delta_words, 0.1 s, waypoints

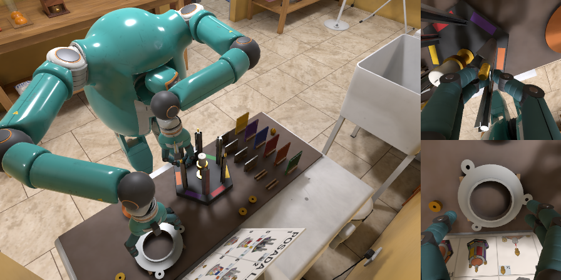R -143 690 287, 0 100 1, 76 -1 64, 104, tips 0 -61 145, 12 60 147, -12 60 147. L -90 667 514, 9 100 1, -98 9 -16, 0, tips 0 8 144, 12 -7 146, -12 -6 146. Base. Camera 777, 0 74 67, 100 0 0

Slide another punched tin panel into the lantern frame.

R right 0 open 1t500500501i500500500m500500501 L down 37 away 1 tipaway 0t500473482i500523488m500522488 B500500500
